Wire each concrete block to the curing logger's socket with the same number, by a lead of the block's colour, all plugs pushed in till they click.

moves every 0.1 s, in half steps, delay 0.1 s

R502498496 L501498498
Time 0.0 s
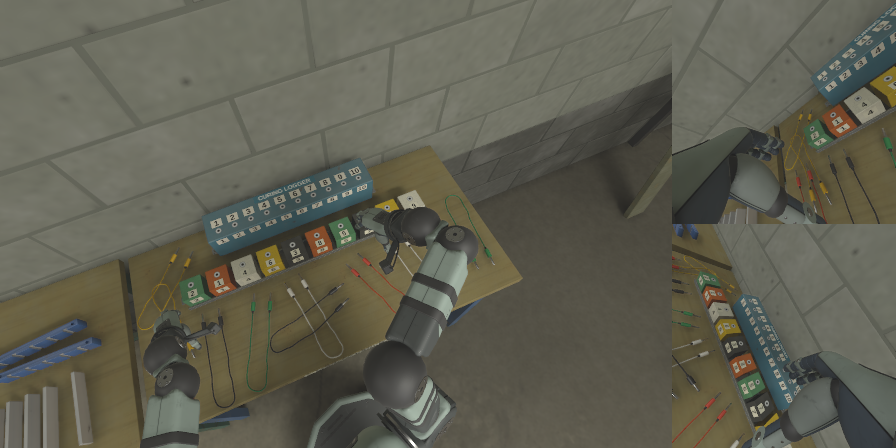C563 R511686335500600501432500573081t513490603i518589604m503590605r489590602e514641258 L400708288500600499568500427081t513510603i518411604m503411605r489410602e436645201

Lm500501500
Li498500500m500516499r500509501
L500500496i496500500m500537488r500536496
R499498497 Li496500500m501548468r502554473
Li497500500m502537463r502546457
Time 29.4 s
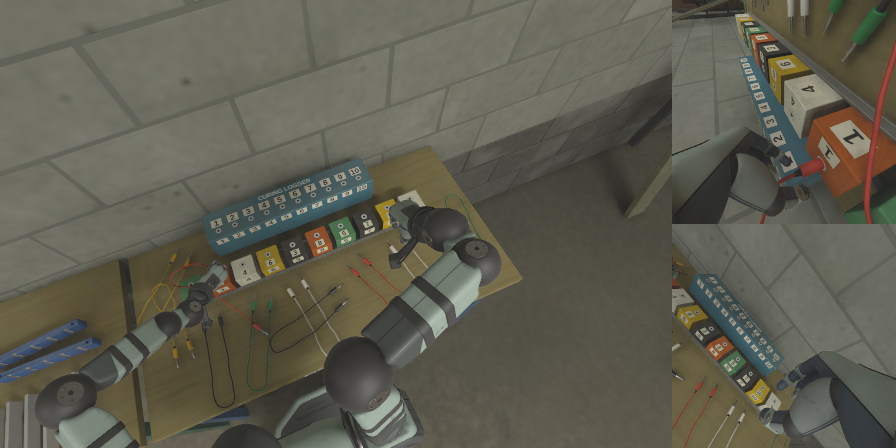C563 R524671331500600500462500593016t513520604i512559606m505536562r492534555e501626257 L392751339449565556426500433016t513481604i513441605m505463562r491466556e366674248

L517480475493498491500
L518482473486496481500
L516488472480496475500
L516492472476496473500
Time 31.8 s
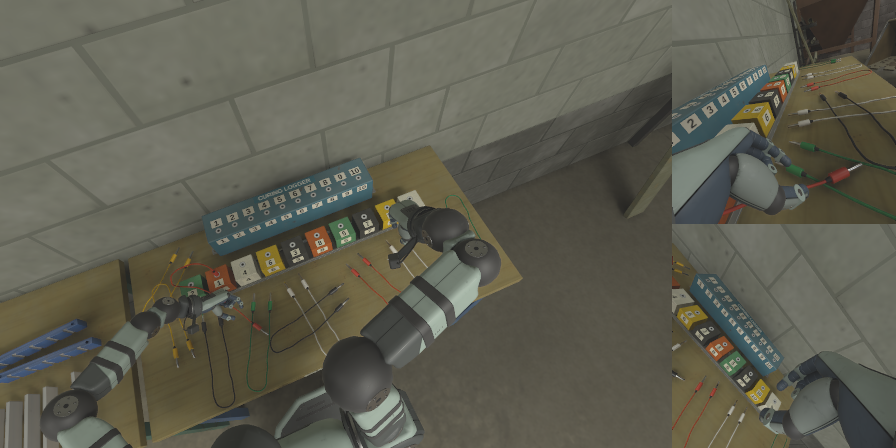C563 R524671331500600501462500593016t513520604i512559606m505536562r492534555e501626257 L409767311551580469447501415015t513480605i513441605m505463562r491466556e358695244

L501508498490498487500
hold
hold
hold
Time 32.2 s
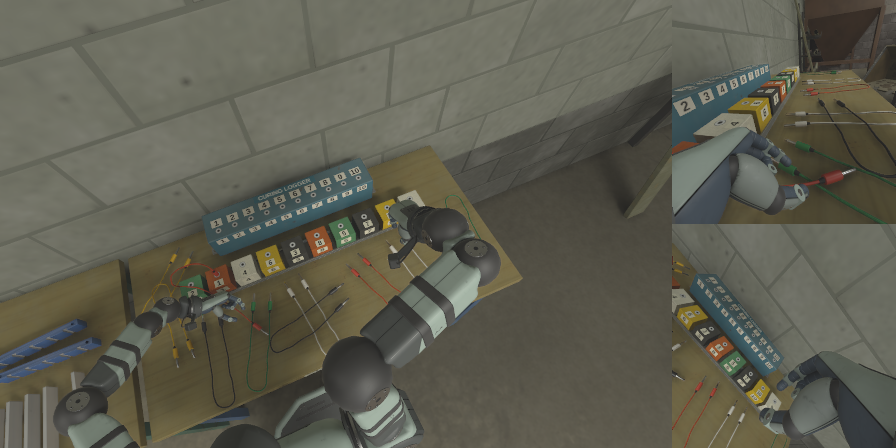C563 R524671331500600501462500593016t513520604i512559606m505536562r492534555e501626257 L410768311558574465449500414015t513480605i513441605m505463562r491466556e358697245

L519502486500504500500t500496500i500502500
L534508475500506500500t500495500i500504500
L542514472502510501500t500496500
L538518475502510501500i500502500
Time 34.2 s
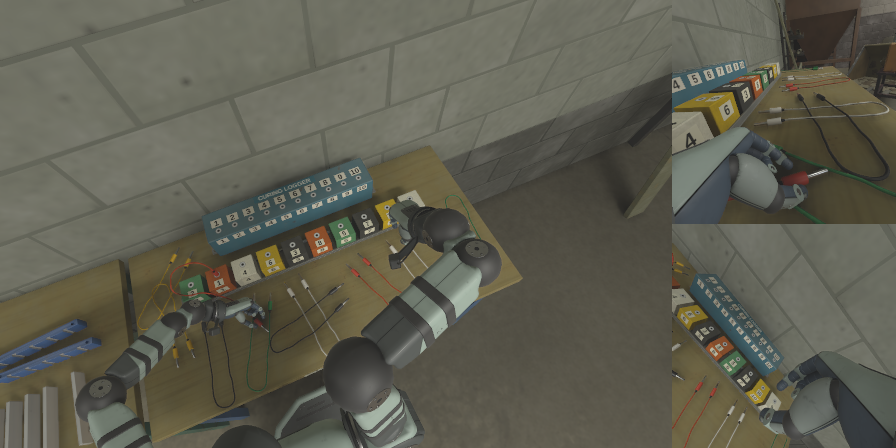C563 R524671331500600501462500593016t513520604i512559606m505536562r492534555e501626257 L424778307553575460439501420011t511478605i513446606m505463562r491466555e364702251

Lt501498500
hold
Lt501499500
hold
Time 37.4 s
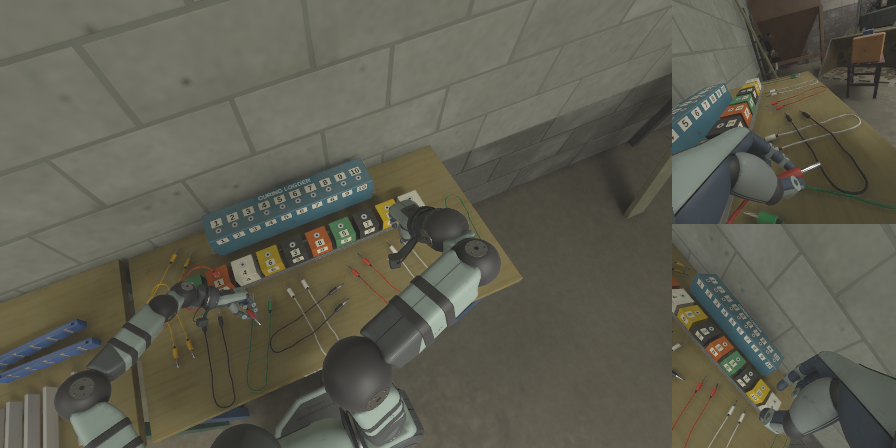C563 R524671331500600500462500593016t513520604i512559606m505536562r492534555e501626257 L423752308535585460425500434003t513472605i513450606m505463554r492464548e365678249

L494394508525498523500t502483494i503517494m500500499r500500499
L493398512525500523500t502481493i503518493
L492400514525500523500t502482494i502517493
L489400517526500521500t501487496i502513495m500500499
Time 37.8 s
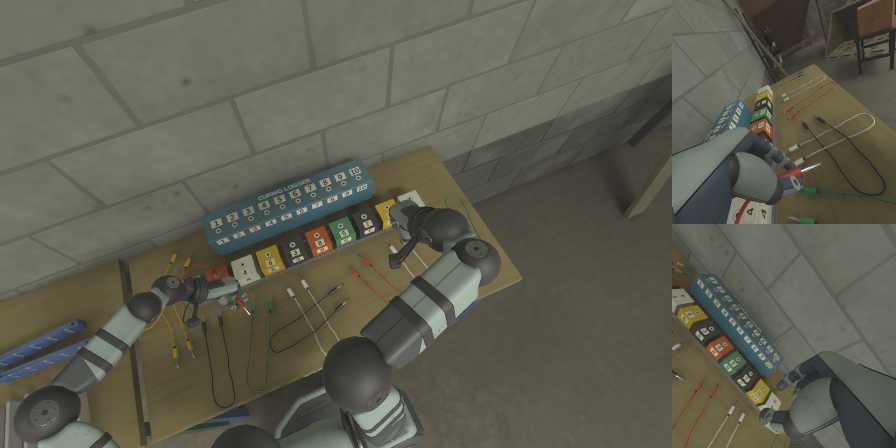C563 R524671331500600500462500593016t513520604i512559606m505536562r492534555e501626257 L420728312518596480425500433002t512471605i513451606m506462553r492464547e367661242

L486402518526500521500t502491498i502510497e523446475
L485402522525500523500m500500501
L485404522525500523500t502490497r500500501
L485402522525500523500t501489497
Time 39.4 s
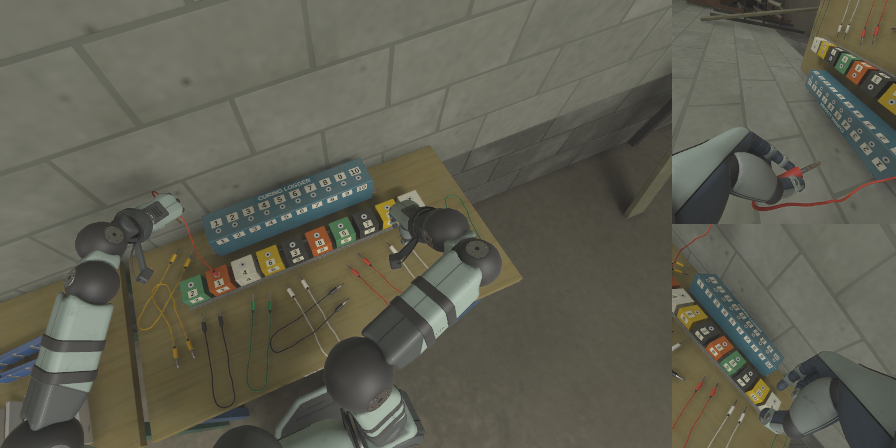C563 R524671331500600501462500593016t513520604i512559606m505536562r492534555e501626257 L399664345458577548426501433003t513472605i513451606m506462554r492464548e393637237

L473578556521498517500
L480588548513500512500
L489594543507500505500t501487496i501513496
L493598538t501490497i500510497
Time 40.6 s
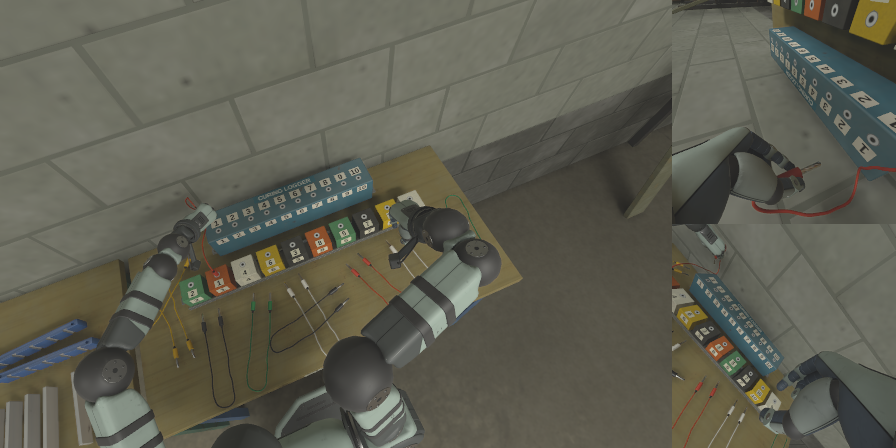C563 R524671331500600500462500593016t513520604i512559606m505536562r492534555e501626257 L390726372450565557426501433003t513472605i513450606m506462554r492464548e388669262

L498568504
L498550499
L499530497
hold
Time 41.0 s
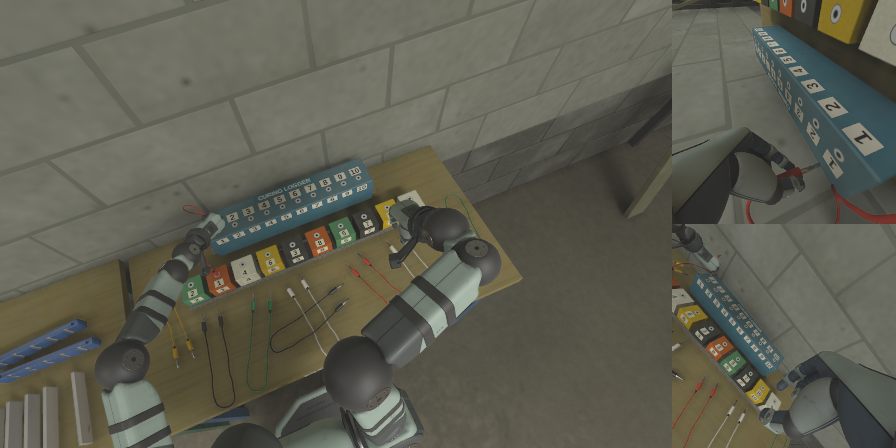C563 R524671331500600501462500593016t513520604i512559606m505536562r492534555e501626257 L390738373450565557426501433003t513472605i513450606m506462554r492464548e388677265

hold
hold
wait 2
L498498495
hold
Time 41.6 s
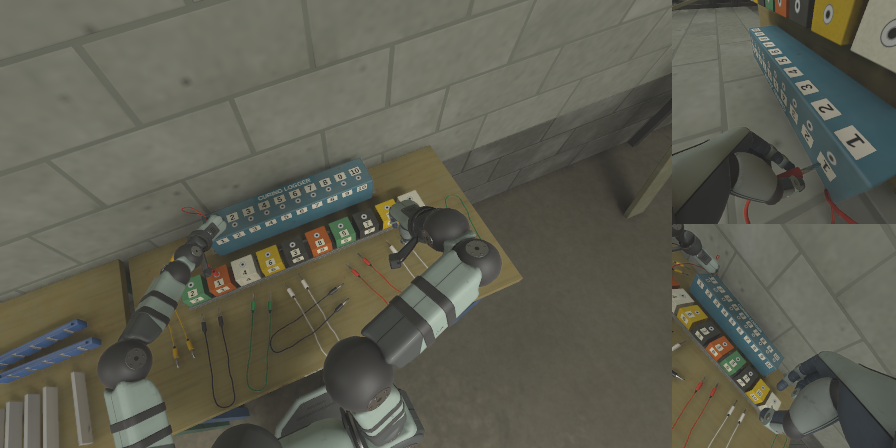C563 R524671331500600500462500593016t513520604i512559606m505536562r492534555e501626257 L390738373450565557426502433003t513472605i513450606m506462554r492464548e388677265

hold
hold
L501504503492500499500
L502508505486500497500
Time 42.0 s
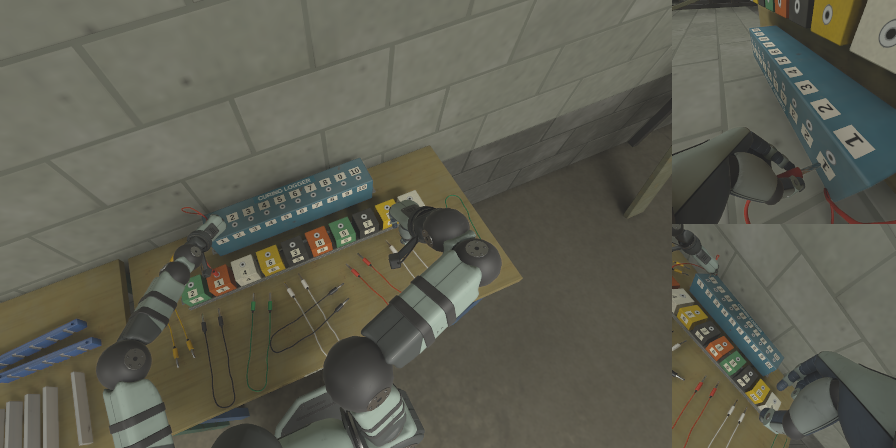C563 R524671331500600501462500593016t513520604i512559606m505536562r492534555e501626257 L390739373450566556426500433003t513472605i513450606m506462554r492464548e389677266

L503510503
L501510498
L500510496
L500510496
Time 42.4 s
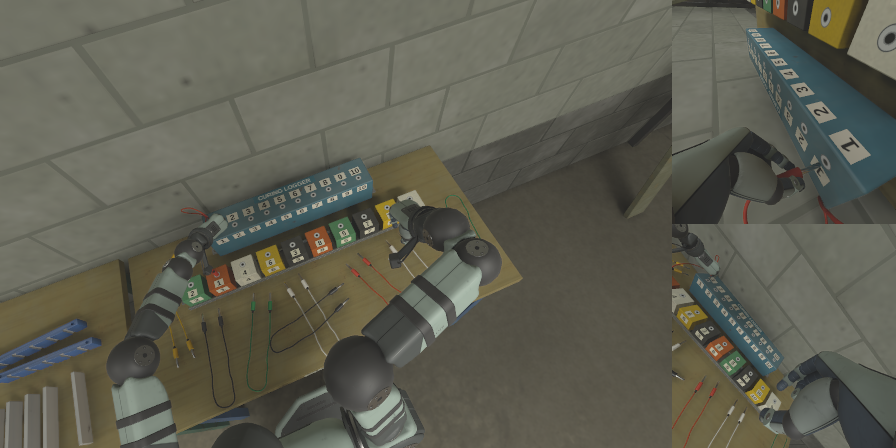C563 R524671331500600500462500593016t513520604i512559606m505536562r492534555e501626257 L391741374451569553426499433003t513472605i513450606m506462554r492464548e391679267

L500508496
L499506497
hold
Lt502489497i502512496
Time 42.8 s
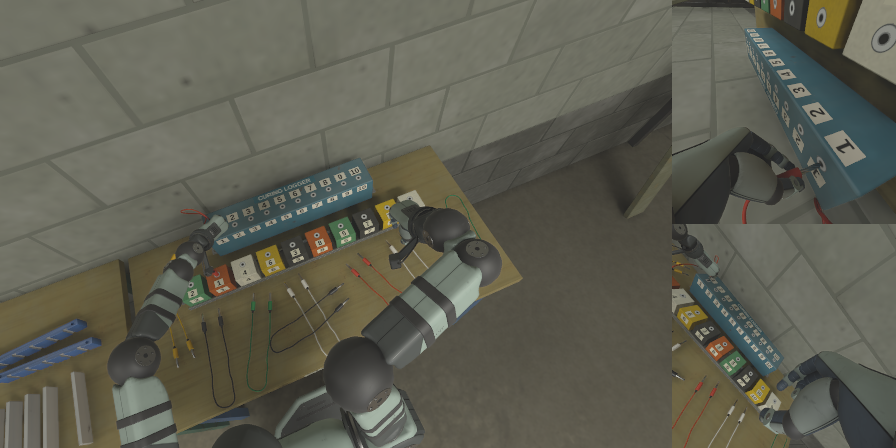C563 R524671331500600501462500593016t513520604i512559606m505536562r492534555e501626257 L391742374451569553426499433003t512472605i513450606m506462554r492464548e391680267

L500504496t502487496i502514495
Lt503486495i503515494m500500499r500500499
Lt503484495i503517494
Lt503482494i503518493
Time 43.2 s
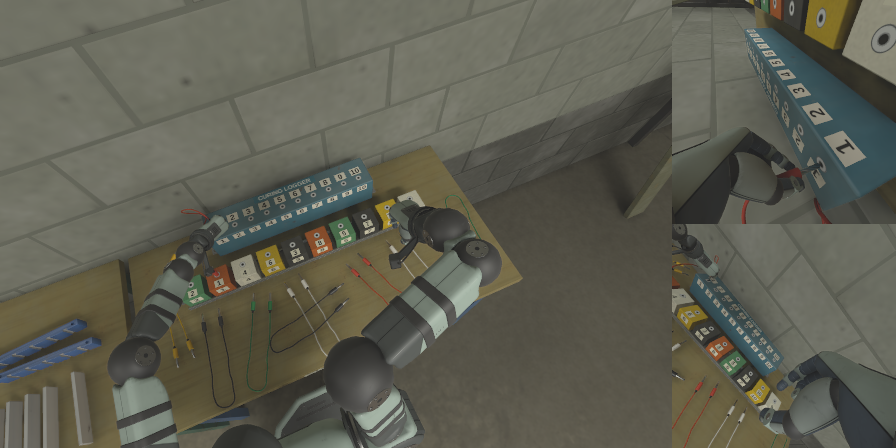C563 R524671331500600501462500593016t513520604i512559606m505536562r492534555e501626257 L391742374451569553426499433003t512472605i513451606m506462553r492464547e391680267

hold
L499500497
L499492497
L499488497
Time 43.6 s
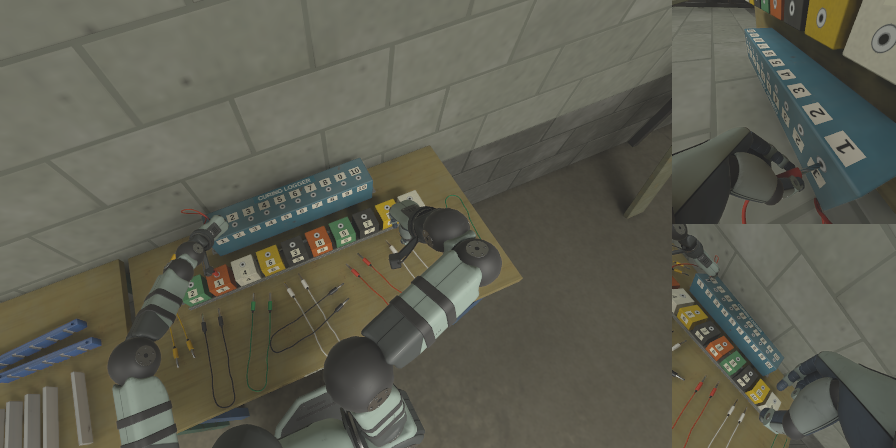C563 R524671331500600500462500593016t513520604i512559606m505536562r492534555e501626257 L391742374451569553426499433002t513472605i513451606m506462553r492464547e391680267

L499488497t502484495i503516494
L500492496t501489497i502512496
L500494496t501491497i501510496
Lt501490497m500500501r500500501
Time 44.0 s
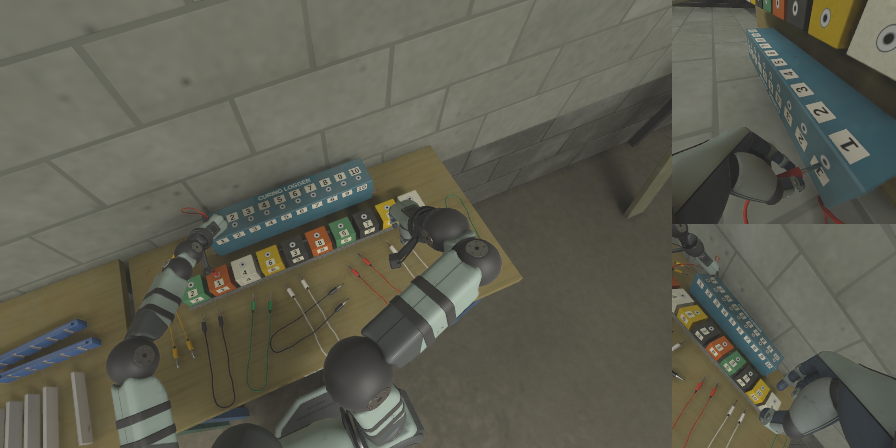C563 R524671331500600501462500593016t513520604i512559606m505536562r492534555e501626257 L391741374451569553426499433003t513472605i513451606m506462553r492464547e391679267

Li502510497
hold
L500500500496500500500
L498502504491500501500
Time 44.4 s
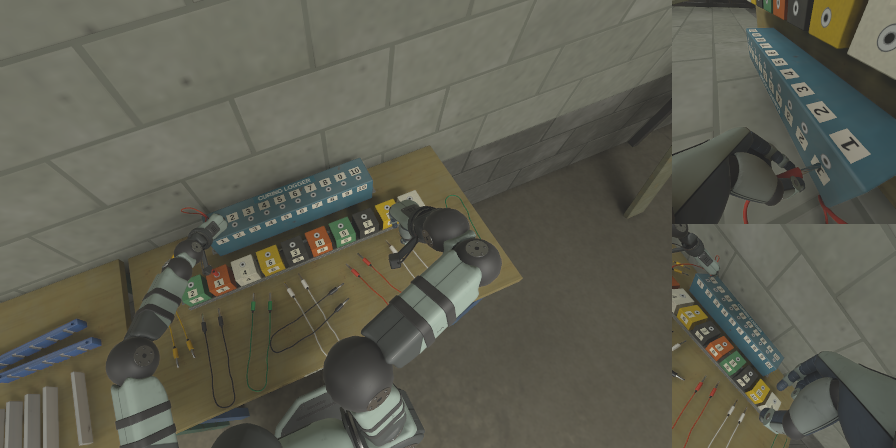C563 R524671331500600501462500593016t513520604i512559606m505536562r492534555e501626257 L390741374451570552426498433003t513472605i514451606m506462554r492464548e391679267

L500504504492500499500
L500508500
L500510496498500499500
L498508495
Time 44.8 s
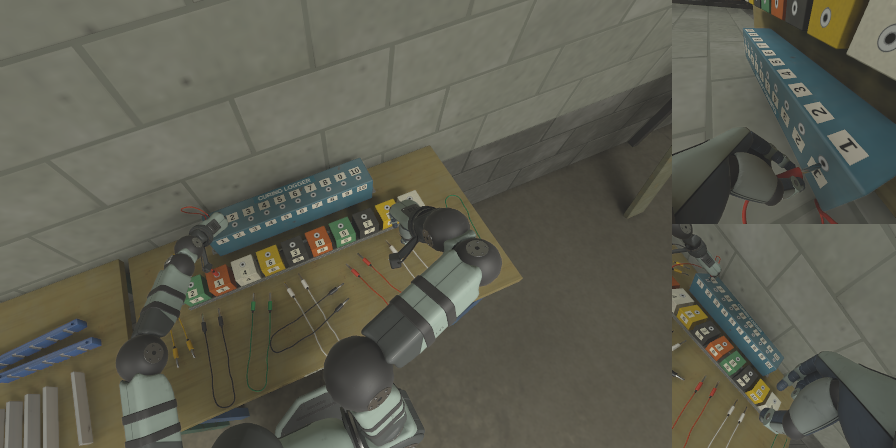C563 R524671331500600500462500593016t513520604i512559606m505536562r492534555e501626257 L391742375451572549426496433003t512472605i514451606m506462554r492464548e393682268

Lt502489497i501511496
L499506497t503488496i502513495
L499506497t503486496i502514495m500500499r500500499
Lt504484495i503515494
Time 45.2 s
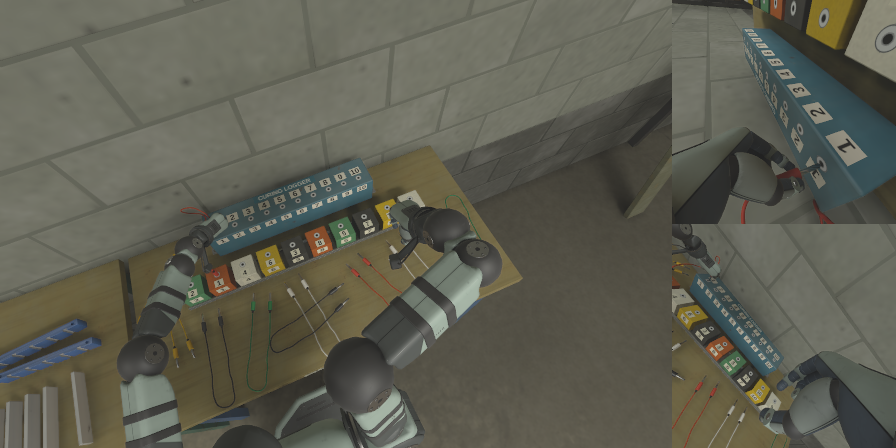C563 R524671331500600501462500593016t513520604i512559606m505536562r492534555e501626257 L391743375451572550426496433003t512472605i513451606m506462554r492464548e394682269

Lt504482494i503517493
Li503518493
L498502495
L497494497t502482494
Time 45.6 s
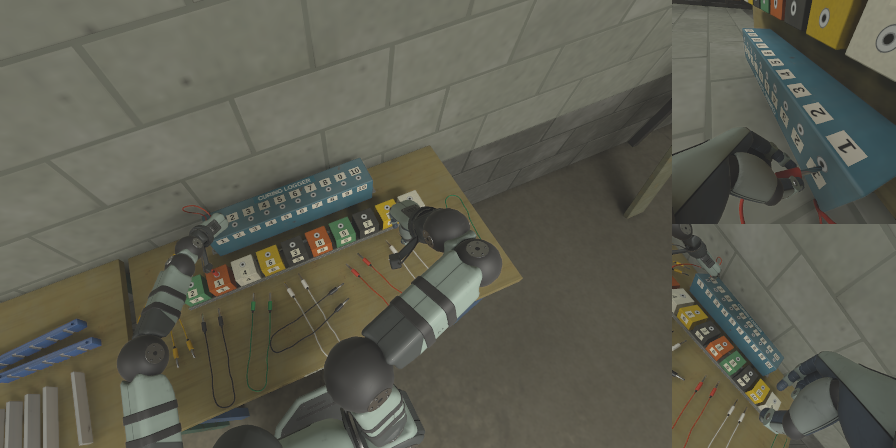C563 R524671331500600501462500593016t513520604i512559606m505536562r492534555e501626257 L391742375451572549426496433002t512471605i516451606m506462553r492464547e394682268

L497490497
L500488496t502484495i500516494
Lt502489497i499511496
L500494496t502491498i499510497
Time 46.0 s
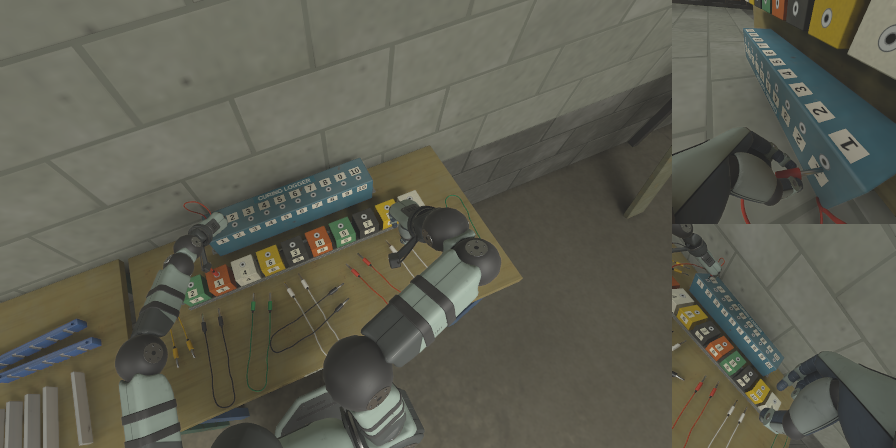C563 R524671331500600500462500593016t513520604i512559606m505536562r492534555e501626257 L390741375451572549426495433002t510471605i514451606m506462553r492464547e393681268

Lm500500501r500500501
Lt503490497
hold
hold
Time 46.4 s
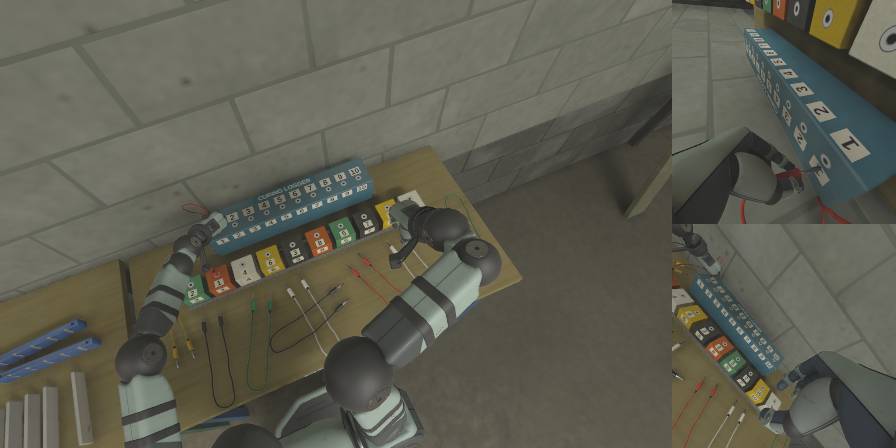C563 R524671331500600500462500593016t513520604i512559606m505536562r492534555e501626257 L390741375451572549426495433003t512472605i513450606m506462554r492464548e393681268

hold
hold
L500500496511500494500
L498502495520500489500t500490497
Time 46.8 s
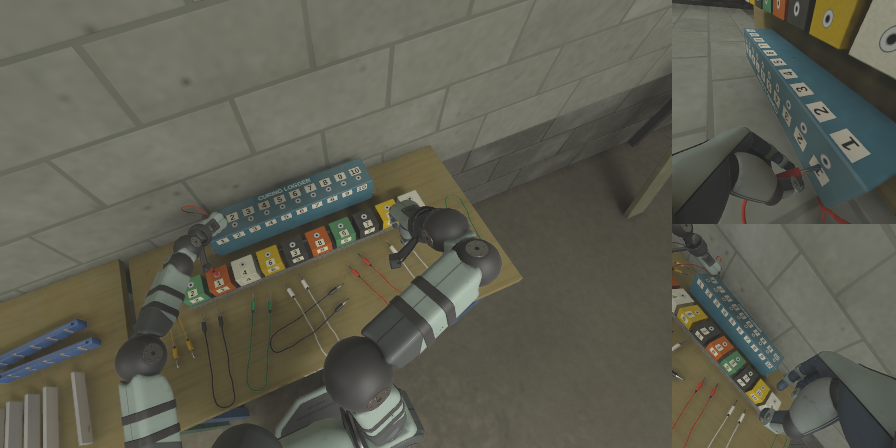C563 R524671331500600500462500593016t513520604i512559606m505536562r492534555e501626257 L391741375452571551426498433003t512472605i513450607m506462554r492464548e392681268

L496502494517500490500
hold
L502504496
L502508496
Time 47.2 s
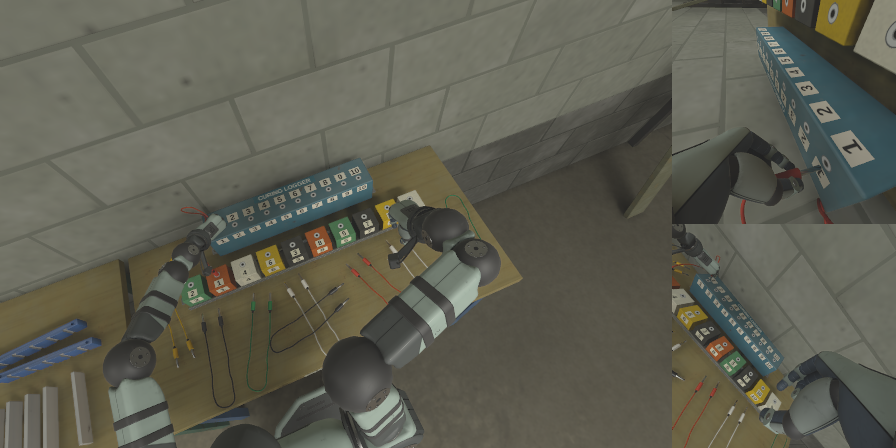C563 R524671331500600501462500593016t513520604i512559606m505536562r492534555e501626257 L390742375455570556426507433003t511472605i513450607m506462554r492464548e388681266

L501508498
L501506498
hold
Li502512496
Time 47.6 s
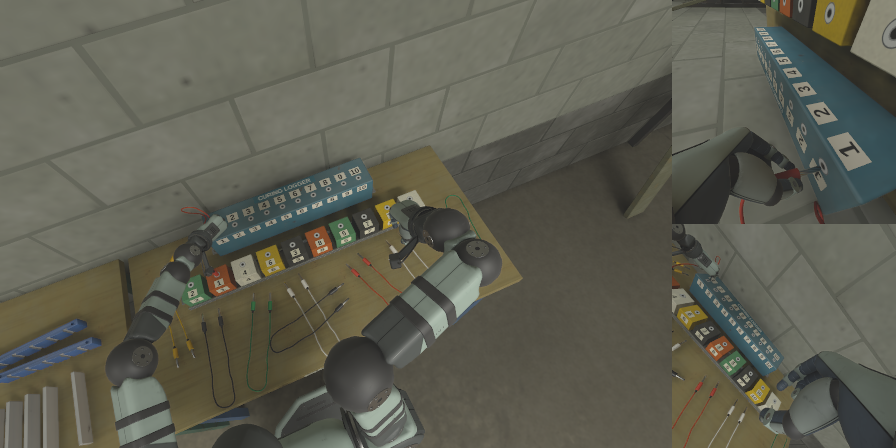C563 R524671331500600501462500593016t513520604i512559606m505536562r492534555e501626257 L390743375455569557426507433003t510471605i513450607m506462554r492464548e388682267

Lt503488497i503514495
L499504497t503487496i503515494m500500499r500500499
Lt503484495i503517493
L500498496t504482494i502517493
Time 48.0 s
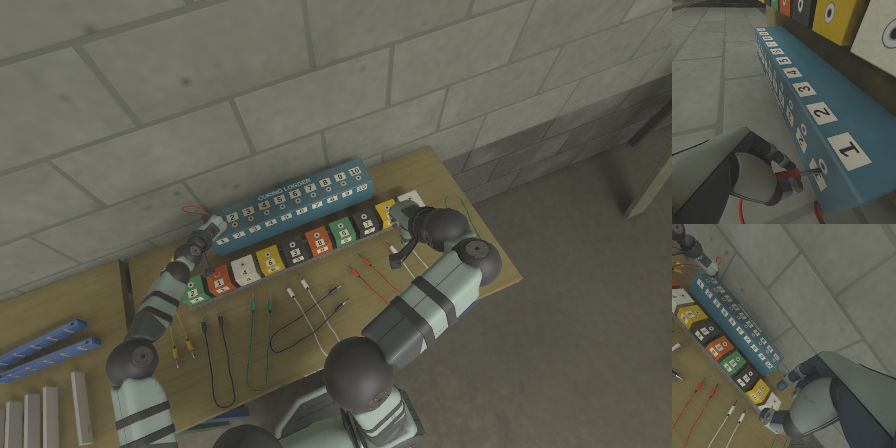C563 R524671331500600501462500593016t513520604i512559606m505536562r492534555e501626257 L390743375455569557426507433002t509472605i514451606m506462553r492464547e388682267

L500490496i502518493e496502498
L499486497
L497488497t504486496i502513496
Lt503490497i501509497
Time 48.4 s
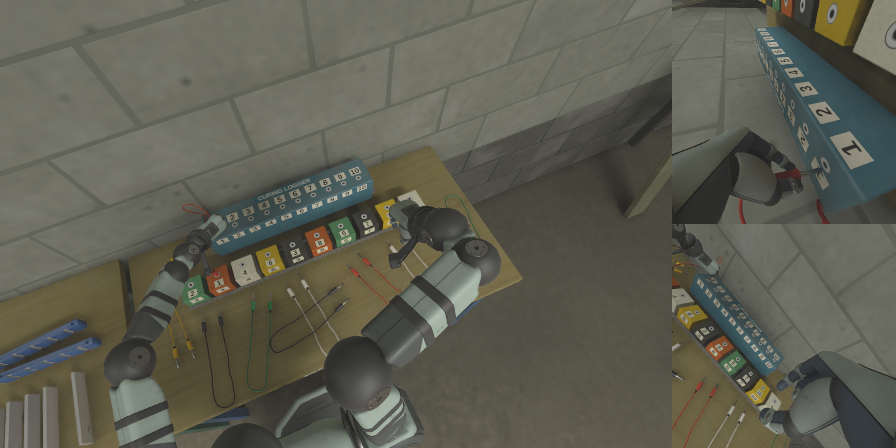C563 R524671331500600500462500592016t513520604i512559606m505536562r492534555e501626257 L390741375455570556426506433002t510472605i514451606m506462553r492464547e388681266

L500496496
Lm500500501r500500501
hold
hold
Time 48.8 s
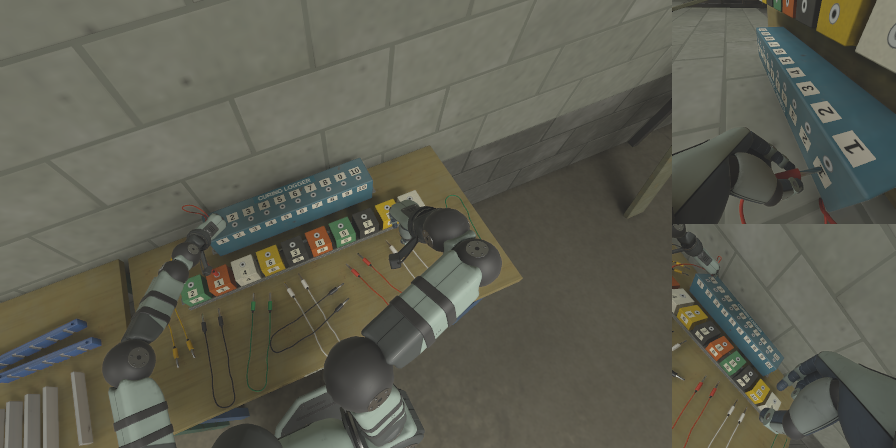C563 R524671331500600501462500593016t513520604i512559606m505536562r492534555e501626257 L390741375455570556426506433003t510472605i513451606m506462554r492464548e388681266

L502500490500500494500
L502502484501500487500
L501502487500500489500
hold
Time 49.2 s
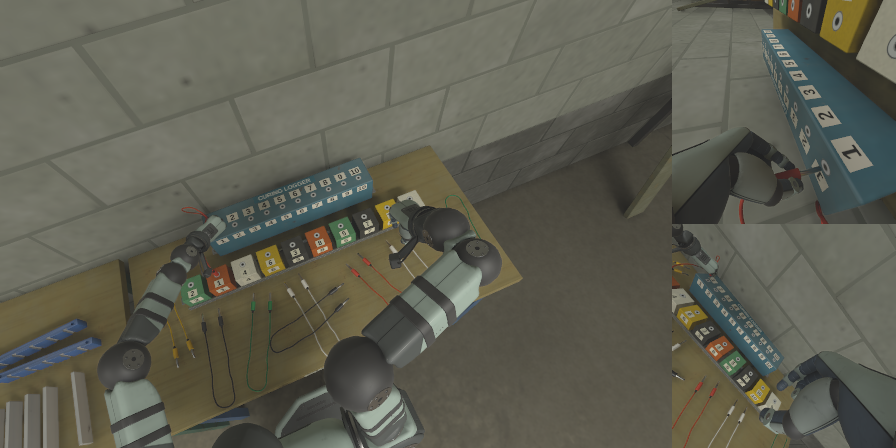C563 R524671331500600501462500593016t513520604i512559606m505536562r492534555e501626257 L390742373459572556427511433003t511472605i513450606m506462554r492464548e385681265

L502504496
L502506496
L502508496
L499506497
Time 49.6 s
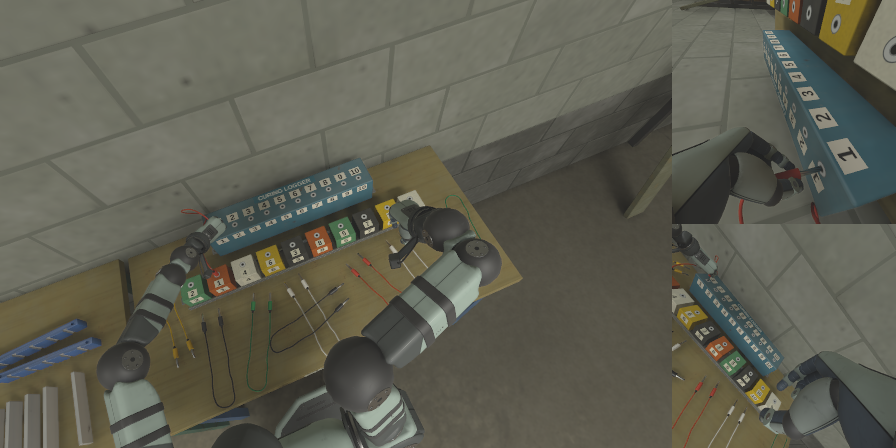C563 R524671331500600500462500593016t513520604i512559606m505536562r492534555e501626257 L391743373460572556427511433003t511472605i513450606m506462554r492464548e385682265

L499504497
hold
Lt501490497i502511496
hold
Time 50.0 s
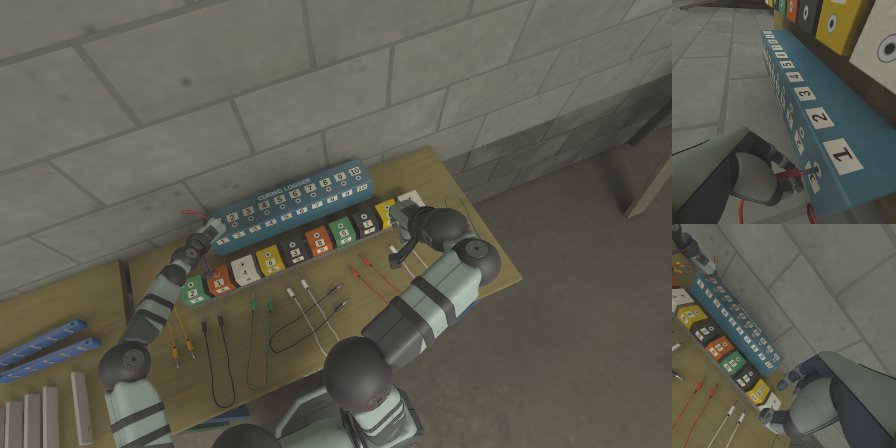C563 R524671331500600500462500593016t513520604i512559606m505536562r492534555e501626257 L391744373460572556427511433003t510472605i513451606m506462554r492464548e385682265

Lt501489497i502512496
L500498500496500500500t501488496
L502502501489500500500t502487496i502512496m500500499r500500499
L500508500491500501500
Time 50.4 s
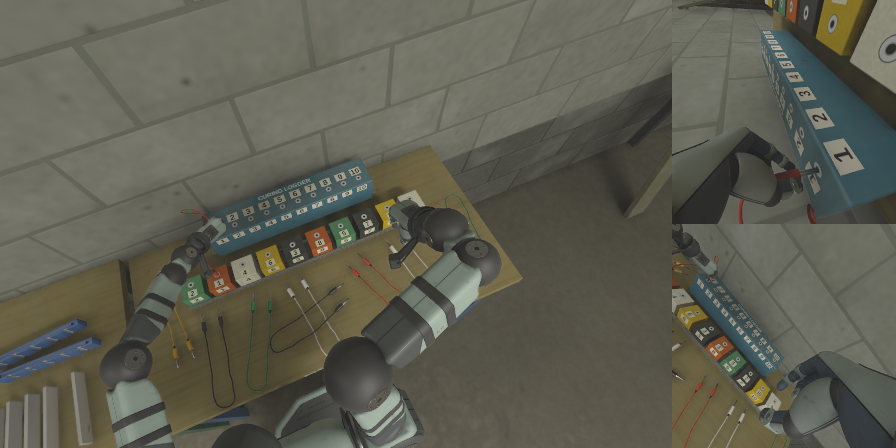C563 R524671331500600501462500593016t513520604i512559606m505536562r492534555e501626257 L391744373460574554426508433003t510472605i513451606m506462554r492464548e387683266

L499512497t502488497
L499516497
L500516496
L500518496t503486496i502514495
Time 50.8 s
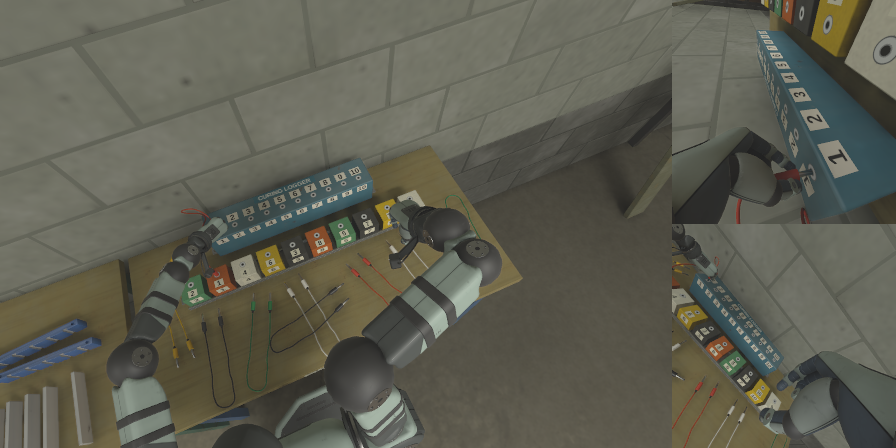C563 R524671331500600501462500593016t513520604i512559606m505536562r492534555e501626257 L391746373459575553426507433002t509472605i514451606m506462553r492464547e388684267

L500518496t504484495i503516494
L500514496t504482494i503518493
Lt505480493i502519492
Lt506478492i499520491
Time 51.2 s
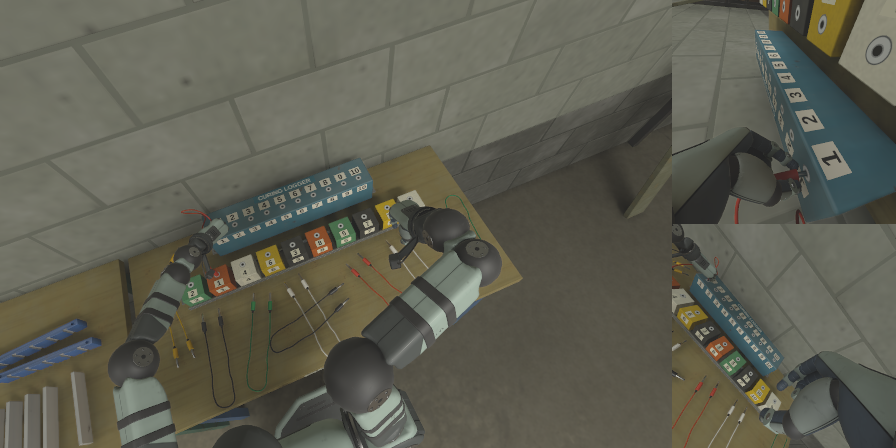C563 R524671331500600501462500592016t513520604i512559606m505536562r492534555e501626257 L391749373459575552427507433000t505469604i519458604m506462553r492464547e387685267

L501504498
Lt508485495i499513493
L499496502t504495499i501505498
L499494502t502500500i503501500
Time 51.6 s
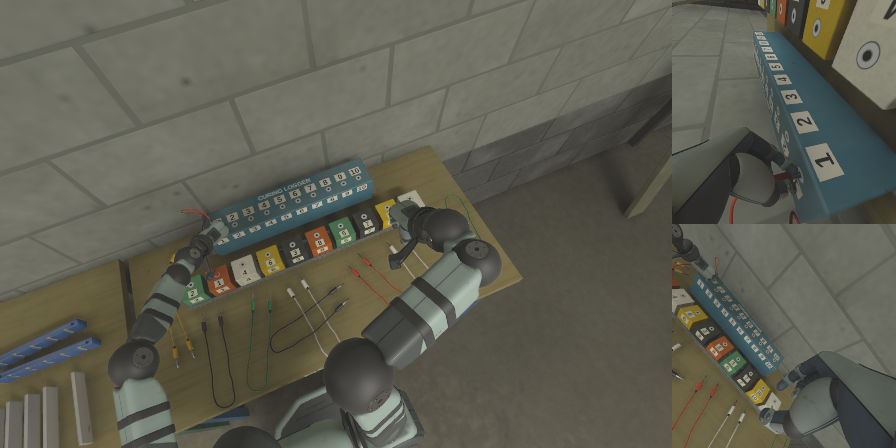C563 R524671331500600501462500592016t513520604i512559606m505536562r492534555e501626257 L391749373460575552426507433000t503470603i516458604m506462553r492464547e387686267

L497494501t502500500i503499500
L498494499t502500500
L500494500i501498500
L500492500t504502500i500493501m500501503r500501502
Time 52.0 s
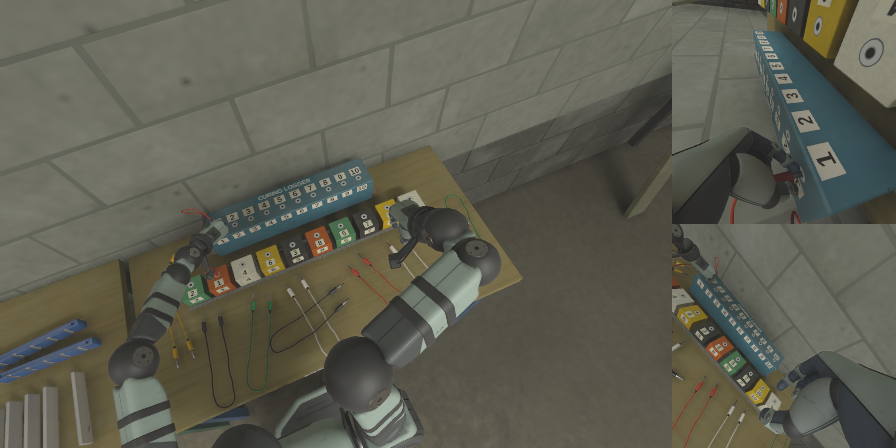C563 R524671331500600500462500593016t513520604i512559606m505536562r492534555e501626257 L391749373459575552426507433000t504472604i519457604m506462553r492464547e387685267

L500478500498500504500t506506500i498488501m500501505r500501504
L498464499497500507500t508510500i495482501m500501506r500502505
L498456499494500508500t508510500i493484499m500500505r500501505
L499462497495500507500t504505501i496493500m499500504r500501504
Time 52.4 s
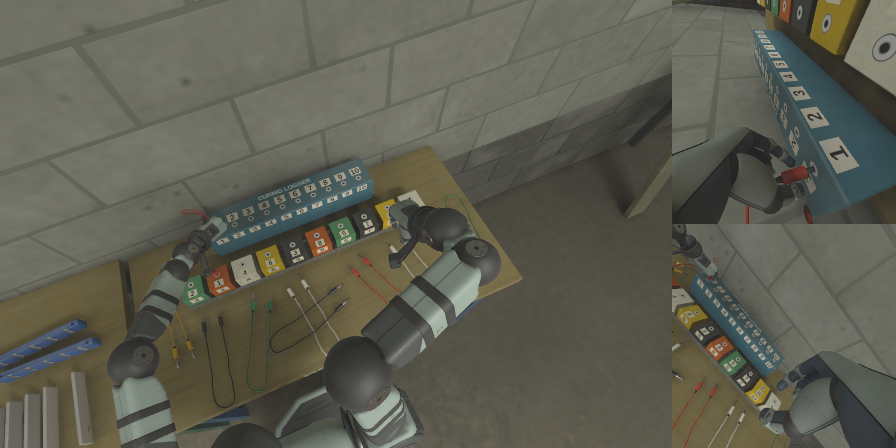C563 R524671331500600500462500593016t513520604i512559606m505536562r492534555e501626257 L390742374456575550426502433017t513481604i514439605m506464559r492466553e389682267

L499472497498500506500t501500500i498500500m499500503r500500503
hold
hold
Lr500500501
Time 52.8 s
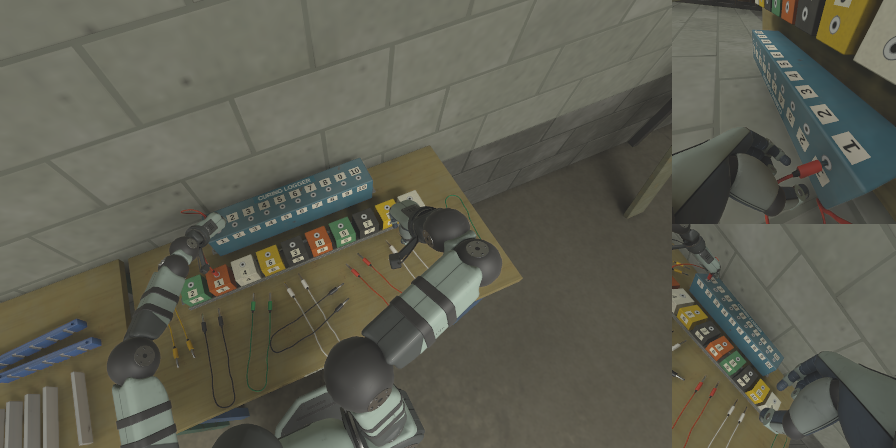C563 R524671331500600501462500593016t513520604i512559606m505536562r492534555e501626257 L390740374455574549426500433016t513480604i513440605m505464562r492466555e391680267

hold
hold
L500496500
L498494504i500501500
L498498504t500497500i500504500
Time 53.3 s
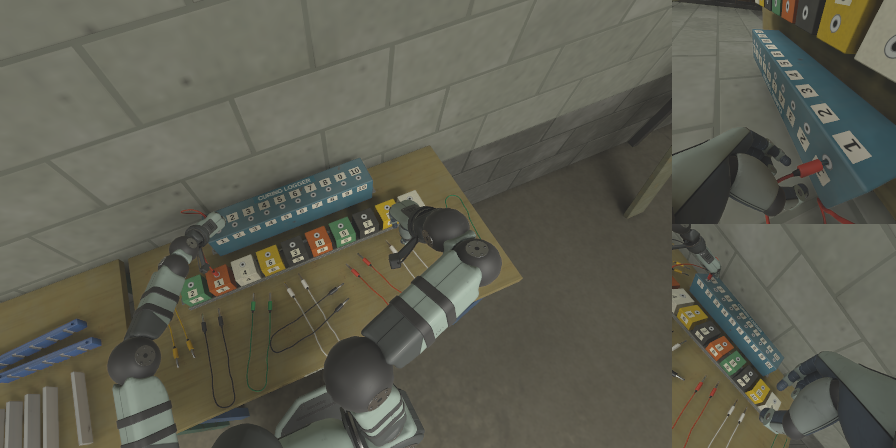C563 R524671331500600501462500593016t513520604i512559606m505536562r492534555e501626257 L390740375455574549426500433015t513480604i513441605m505464562r492466556e391680267

hold
Lt500497501i500504500
L500500496t500497501i500505500
Lt500497500
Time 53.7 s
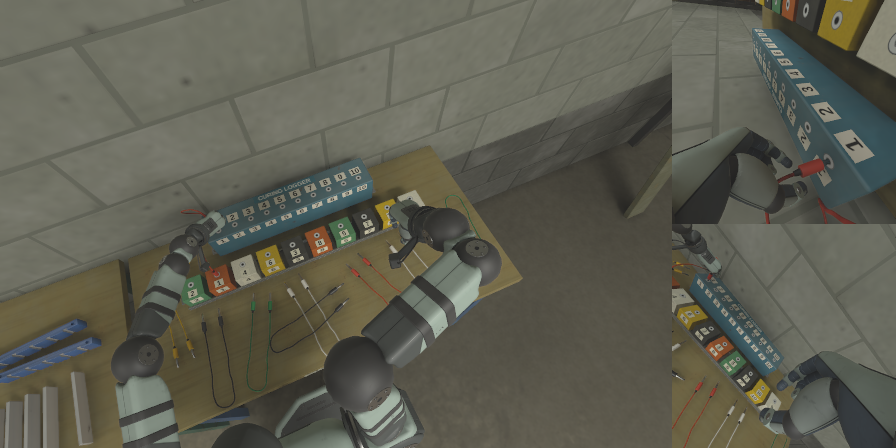C563 R524671331500600500462500593016t513520604i512559606m505536562r492534555e501626257 L390740375455574549426500433010t513477605i513445605m505464562r492466556e392681267

Lt500495500i500505500m500500501
Lt499495500i500505500
Li500505500
Lt500495500i501505500
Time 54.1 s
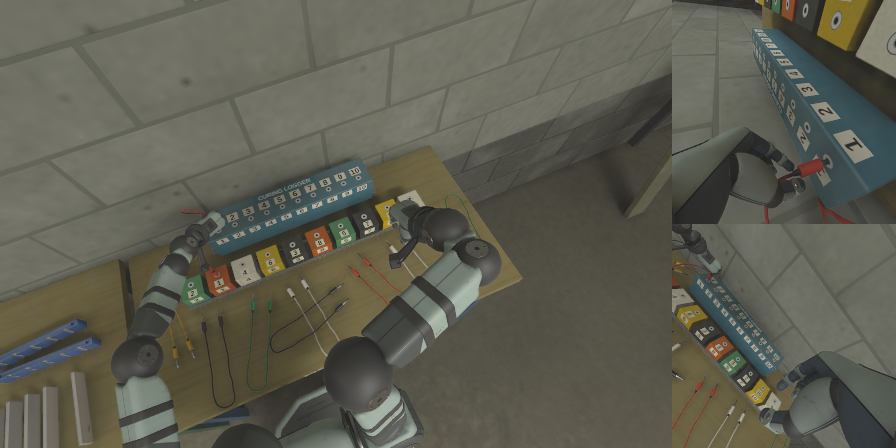C563 R524671331500600500462500593016t513520604i512559606m505536562r492534555e501626257 L390740375455574549426500433002t512472605i513450606m505464562r492466556e392681267

L502500496t500495500i501505500
L502510496t500495500i500505500
L502520494t500497500i500505500
L502528494t501491497i501509497m500500499r500500499
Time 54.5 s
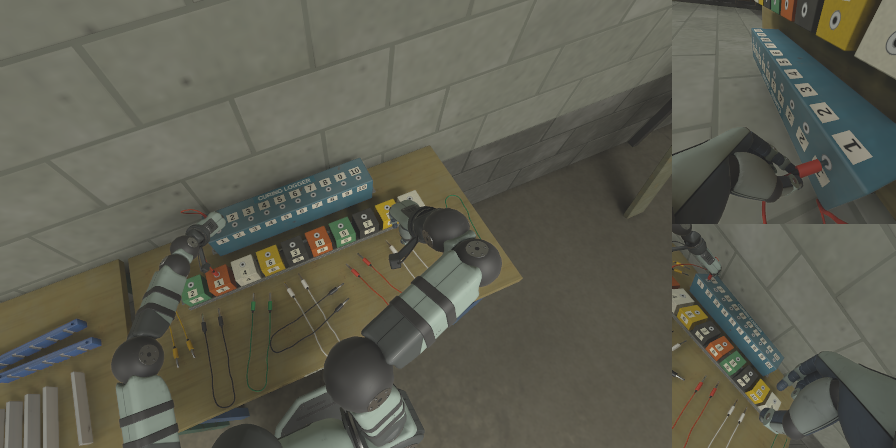C563 R524671331500600501462500592016t513520604i512559606m505536562r492534555e501626257 L390741375455574550426500433000t511469605i513454606m505464562r492466556e392682268

L503538493t503482494i503517493m500500497r500500497
L503544493t504475489i504524488
L504546491496500498500m500500497
L506546490m501500497r500500498
